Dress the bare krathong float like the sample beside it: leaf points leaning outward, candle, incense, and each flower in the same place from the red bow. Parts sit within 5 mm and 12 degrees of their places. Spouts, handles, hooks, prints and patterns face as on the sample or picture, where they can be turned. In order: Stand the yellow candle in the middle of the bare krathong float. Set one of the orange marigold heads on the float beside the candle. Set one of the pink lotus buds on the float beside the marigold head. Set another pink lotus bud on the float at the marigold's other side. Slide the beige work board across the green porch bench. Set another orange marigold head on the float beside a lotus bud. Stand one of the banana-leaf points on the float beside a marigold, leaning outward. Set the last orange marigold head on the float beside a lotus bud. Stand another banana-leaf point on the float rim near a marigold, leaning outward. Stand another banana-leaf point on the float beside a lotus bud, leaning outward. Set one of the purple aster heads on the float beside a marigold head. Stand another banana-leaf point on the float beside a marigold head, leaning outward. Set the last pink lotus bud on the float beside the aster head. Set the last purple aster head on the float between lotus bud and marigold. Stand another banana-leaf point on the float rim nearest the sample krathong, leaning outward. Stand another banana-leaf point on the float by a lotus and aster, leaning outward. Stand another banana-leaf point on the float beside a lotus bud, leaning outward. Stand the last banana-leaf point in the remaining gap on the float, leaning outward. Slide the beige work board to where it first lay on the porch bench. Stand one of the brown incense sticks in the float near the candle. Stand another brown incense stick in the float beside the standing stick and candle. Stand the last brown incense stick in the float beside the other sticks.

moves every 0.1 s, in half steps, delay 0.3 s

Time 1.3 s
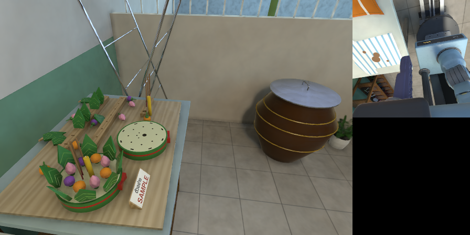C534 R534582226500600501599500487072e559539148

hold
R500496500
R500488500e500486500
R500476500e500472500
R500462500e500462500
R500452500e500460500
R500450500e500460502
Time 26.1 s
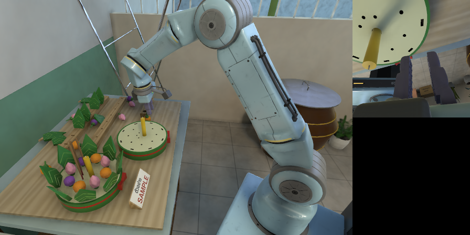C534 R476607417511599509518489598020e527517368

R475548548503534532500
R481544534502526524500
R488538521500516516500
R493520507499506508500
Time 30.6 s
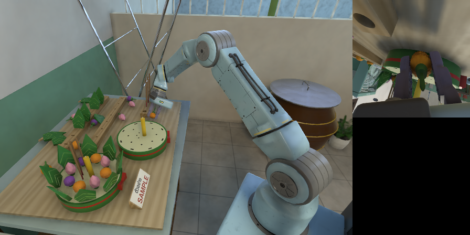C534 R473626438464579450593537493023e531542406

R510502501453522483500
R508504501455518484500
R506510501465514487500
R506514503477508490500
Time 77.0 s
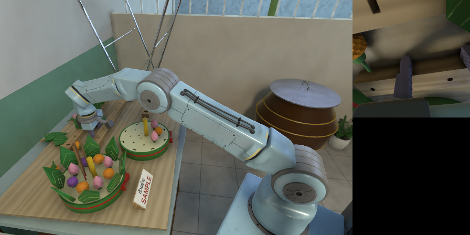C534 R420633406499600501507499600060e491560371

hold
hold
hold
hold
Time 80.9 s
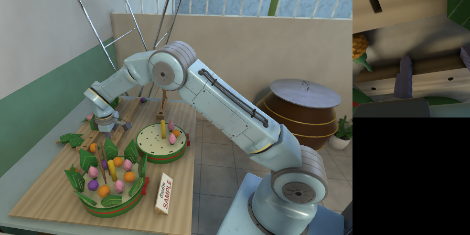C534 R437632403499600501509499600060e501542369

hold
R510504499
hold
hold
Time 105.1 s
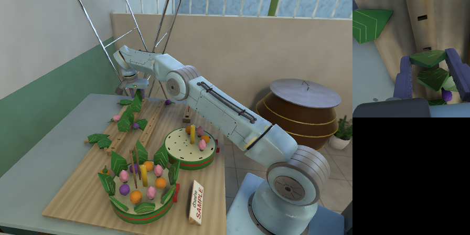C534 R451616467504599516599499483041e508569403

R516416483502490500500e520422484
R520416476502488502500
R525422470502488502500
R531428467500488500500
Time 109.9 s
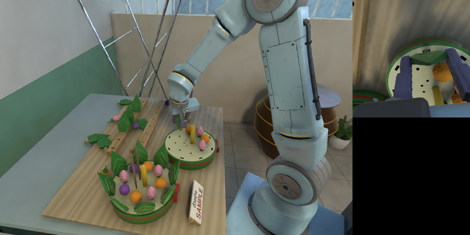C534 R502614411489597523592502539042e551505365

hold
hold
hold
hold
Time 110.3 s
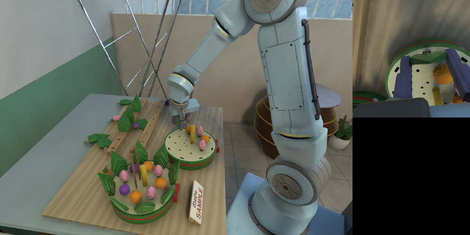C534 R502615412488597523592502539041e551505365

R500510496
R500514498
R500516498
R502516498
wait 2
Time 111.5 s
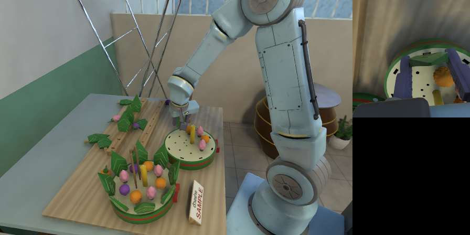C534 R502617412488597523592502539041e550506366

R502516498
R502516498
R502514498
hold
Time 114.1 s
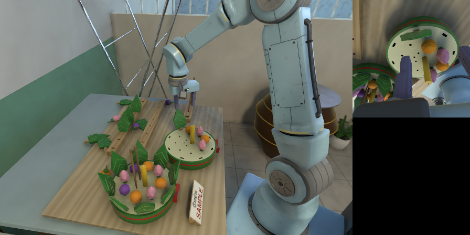C534 R505599415503599490592501539057e556506371

hold
R500500500500500500500
R500500500
hold
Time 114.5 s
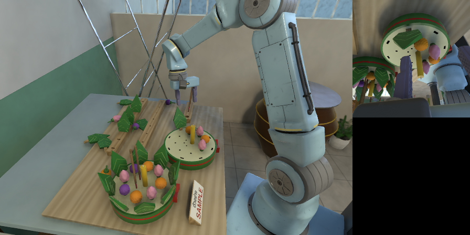C534 R506599419509597478592500539057e553511380

R498506504
R493514507
R493518507
R498518502
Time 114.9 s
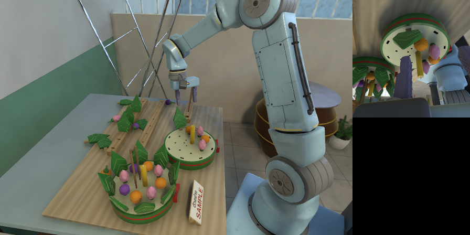C534 R506599419509597478592500539057e553511380

R502518498
R505520494
R505524492498500498500
R507526491
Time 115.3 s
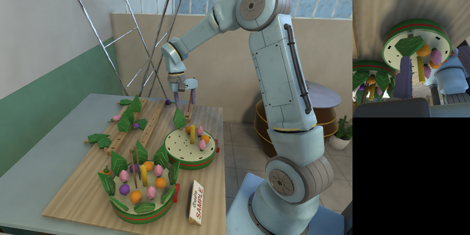C534 R505602420509597478592500539057e552512382

R507524491
hold
hold
hold
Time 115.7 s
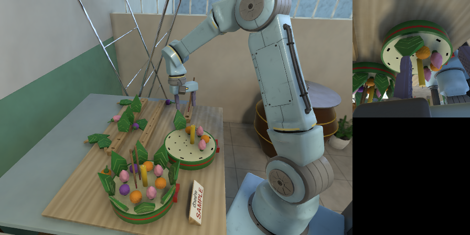C534 R506604420509597478592500539057e551512382

R502510496
hold
hold
hold
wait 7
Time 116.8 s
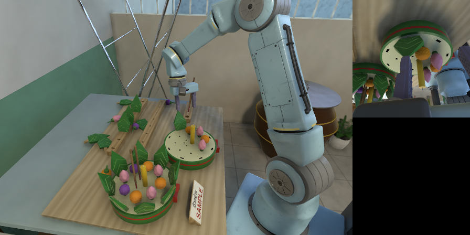C534 R506605419509597478592500539057e551512382

hold
R500490496
R495472491
R472468477494496497500
R450480461490494497500
R431498447486492497500
R426510438486492497482
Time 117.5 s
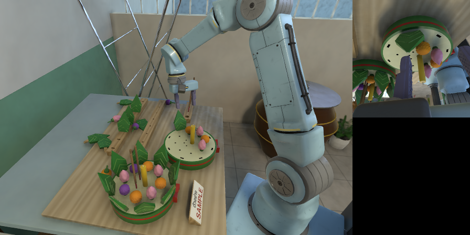C534 R505601418510597478592500540057e552512381

R420518438486492497500
R418522436484490496500e446536519
R420524438484490496500
R422526438484492498500
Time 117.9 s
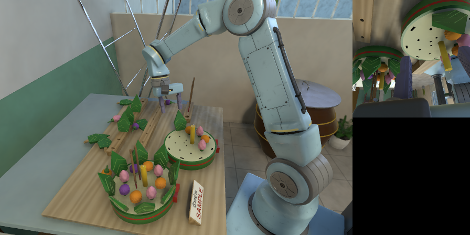C534 R490601406514594469589501545054e544515381

R422526436484492498500
R422528436484492498500
R422530438484492498500
R424528438484492498500
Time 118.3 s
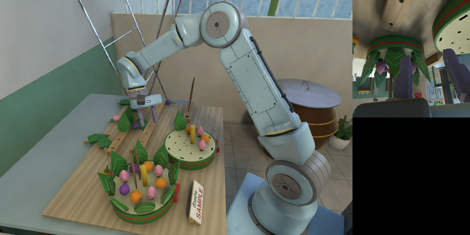C534 R472606392519589459586505551039e531523385

R426530436484492498500
R428534437484492500500
R434536435484492500500
R446538438486494499500
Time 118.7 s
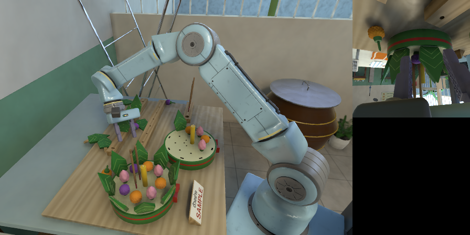C534 R455613378524583450583510555039e517535385

R467538451490496499500
R487534467494498501500
R498518484
hold
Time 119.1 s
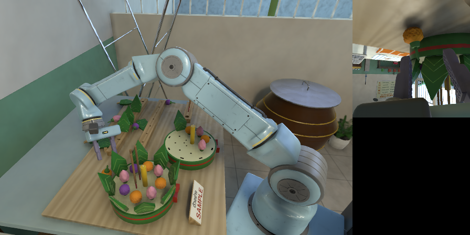C534 R442621364527577443580515559039e503548382

R500500500500500500500
hold
R502502498
R507512491500500504500e507496509
R510522483499500508500
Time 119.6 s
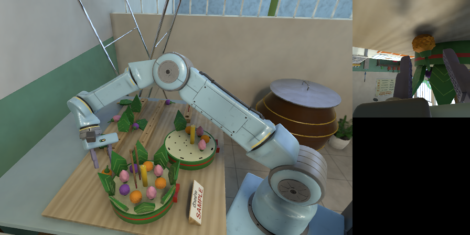C534 R441624361527576442579517559039e501552381

R512526481499500508500
R510524481
R507516491
R506508499
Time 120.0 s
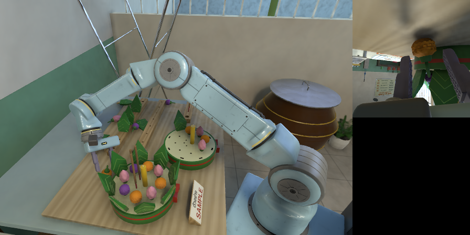C534 R442627359525577441579519559039e502551383

hold
hold
R500502500500500500482
hold
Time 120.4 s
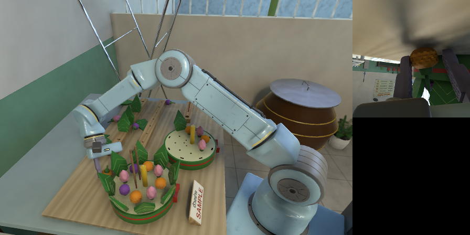C534 R444630357524577441578521559038e503550383

hold
hold
hold
hold
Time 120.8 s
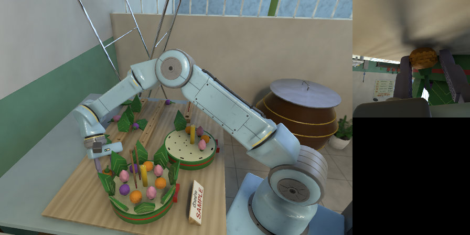C534 R444631357524577441578521559030e503550383

hold
hold
R500500500500500500494
R500496500
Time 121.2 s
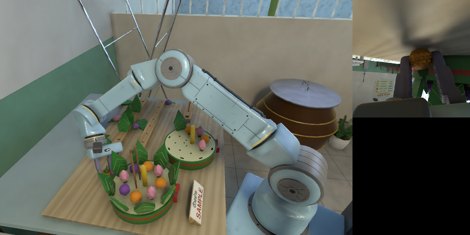C534 R444631357524577441578521559025e503550383

R500482500
R500464500502500500500
R498454502512502501500
R494454503524506504500
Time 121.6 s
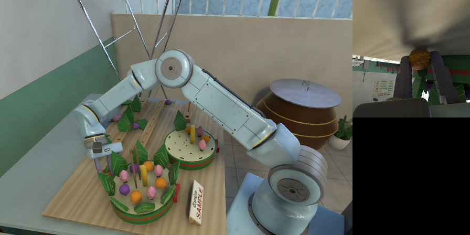C534 R444630357524577441578521559023e503550383

R490458503535510508500
R485464505545512510500
R478468502549512513500
R472472501549514513500
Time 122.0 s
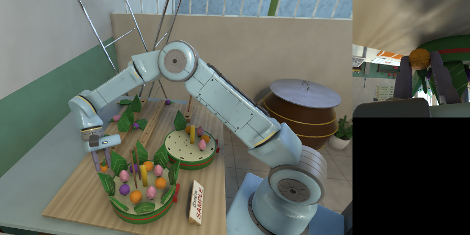C534 R444621357521583448579517559023e505542379

R464482498551516515500
R460494498549514517500
R462510498548514519500
R466524501548516521500
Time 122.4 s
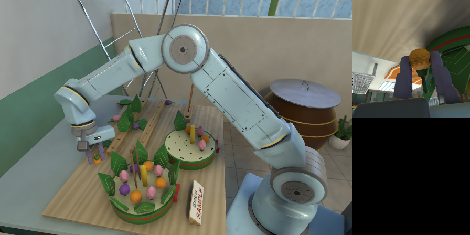C534 R439614358510597478584504554023e508531364

R474530501546516521500
R478536504546514521500
R483538504544512522500
R490538503540512522500e484520422
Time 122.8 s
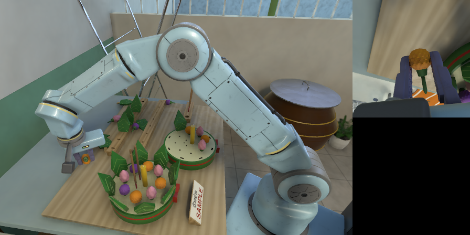C534 R431615358495599514590498544023e506528348

R494538503529508515500
R496538502515504508500
R500526502506502505500
hold
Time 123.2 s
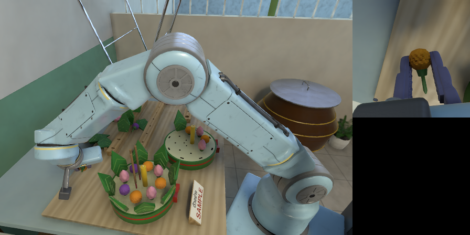C534 R427623358482587546594501535023e502531331

hold
R500500500
hold
R500506500502500500500
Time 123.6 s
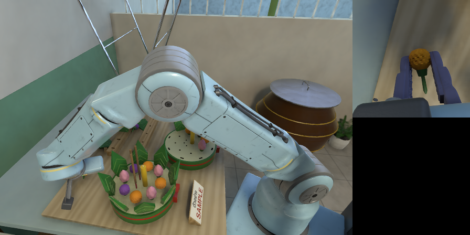C534 R427628359479583552594502533023e500534326

R502514500
R502518500502500500500
R500516500502500500500
R500510498
R500504500500500500516
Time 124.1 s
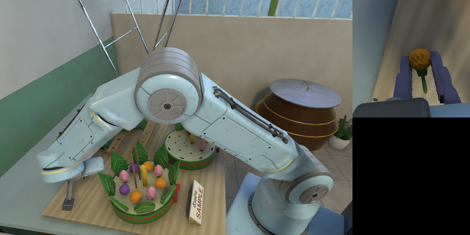C534 R427629359480583553594502533023e500535325

R496502500
R494502497
hold
R498500500
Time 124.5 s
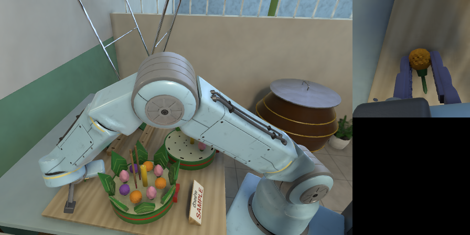C534 R427631359479582553594502533023e499537324

hold
hold
hold
hold
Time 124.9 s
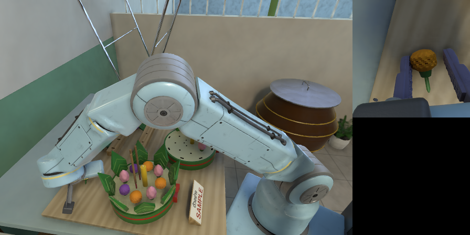C534 R426632358479582553594502533039e498537324

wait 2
R498496498
R499476492
R501456486
R501450488492500497500
R501458492482500494500
R500472500469500489500
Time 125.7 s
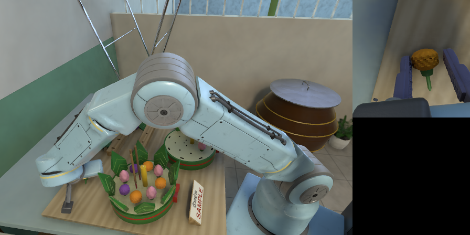C534 R426630358480582553594502533039e499536324

R498482502457500484500
R495488510450500481500
R495492512448500481500
R495496512447500483500
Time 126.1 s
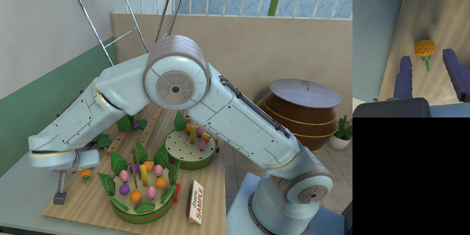C534 R426621356484589542594502533039e503531331

R495500512447498483500
R495502514448498481500
R494504516446498481500
R497508514447500483500
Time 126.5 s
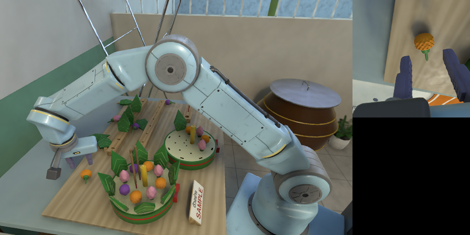C534 R425619358497600506595501532039e501535351

R497510512447500483500
R497514510447500483500
R497516508447500483500
R500518504450498481500
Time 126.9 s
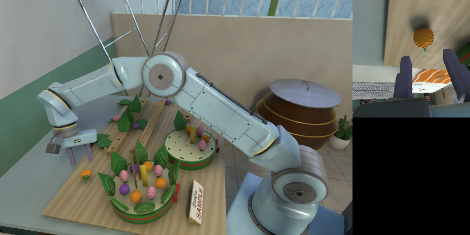C534 R424619361511594467594501533039e496548367

R502520500453498483500
R503524494465500487500
R505526492479500492500
R503520492490500497500
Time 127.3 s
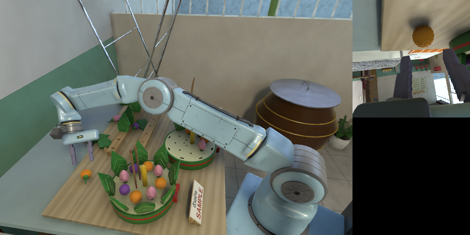C534 R424622362522572435594501533039e490570376

R502506498496500498500
hold
hold
R505512486
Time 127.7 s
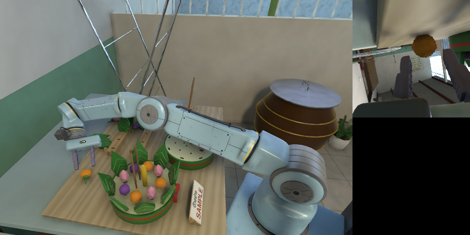C534 R424627361527558423594501533039e488582378

R510524477498498502500
R513524473
R510518477500500500500
R510510485
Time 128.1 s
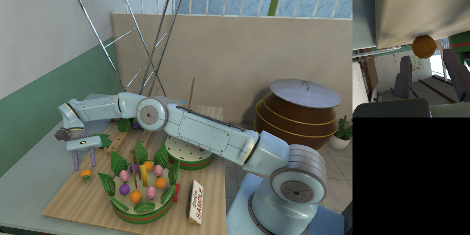C534 R425628360527557423594501533039e488582378

R506504497
R504500502
hold
hold
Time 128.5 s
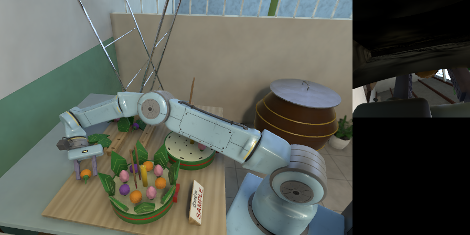C534 R427632355527557422594501534039e489577379

R500500500500500500481
hold
hold
hold
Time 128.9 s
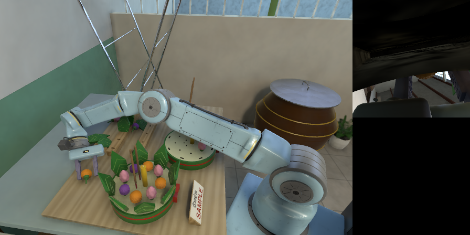C534 R428632355527557422594501534039e489577379

hold
hold
hold
hold
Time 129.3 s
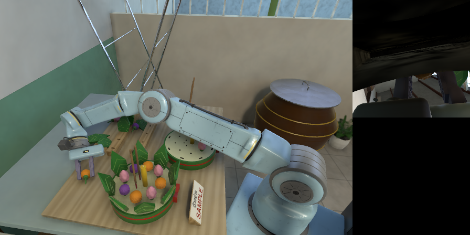C534 R428632355527557422594501534026e489577379

R500482500500500500493
R502460500502500498500
R508442501507502493500
R514432503513506487500
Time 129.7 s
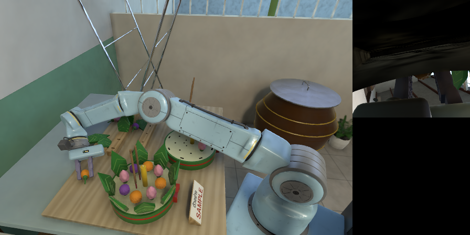C534 R428632355527557422594501534024e489577379

R525428509522512478505e523428492
R537428512529518469500
R549432515533520467500
R559436516535520467500
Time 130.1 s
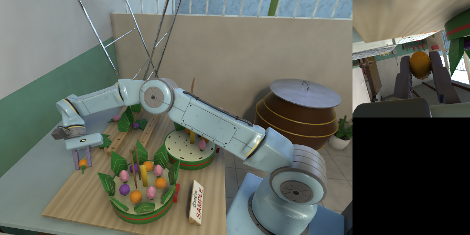C534 R430618356529561426595492530023e491568378

R566442521535522467500
R570450523537522469500
R576458524537522471500
R578466522537524471500
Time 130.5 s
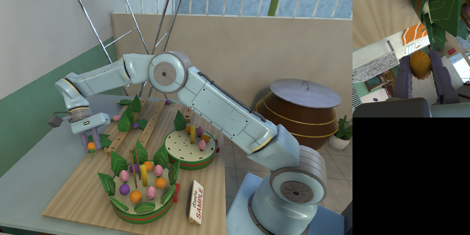C534 R441604359534570437593464509023e499548374

R582472524539524472500
R584478524541524474500
R586484525540526478500
R586490527540526478500
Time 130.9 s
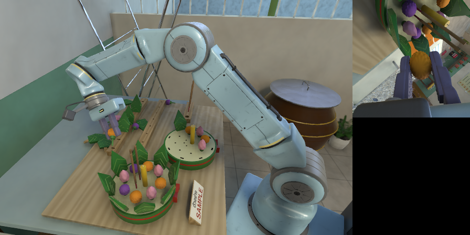C534 R458595364540578452582446480023e510530367

R588496527540528480500
R588502527540528480500
R586508527540526482500
R584516526542528484500
